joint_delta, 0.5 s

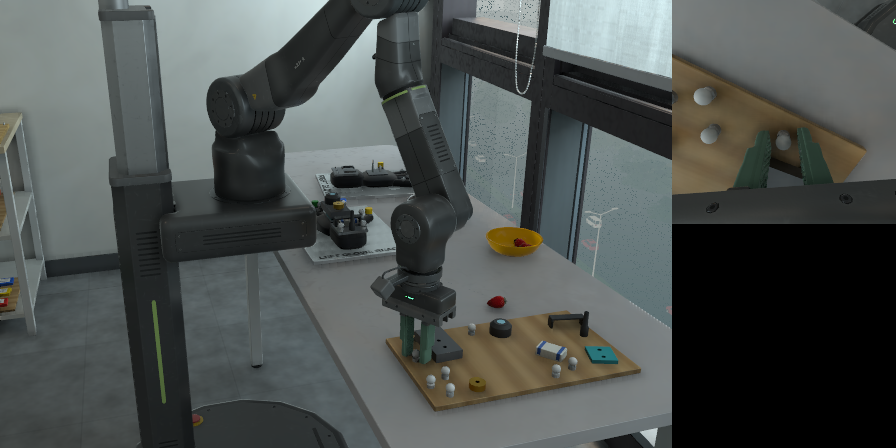R joints 61 64 88 0 29 -93, 246 -461 27, 0 0 -100, -54 84 0, 25. Torso joints 525. Base. Camera -165 -1411 637, 26 90 -35, 96 -28 0

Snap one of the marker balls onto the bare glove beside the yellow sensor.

R500497501500502500475 B500500500
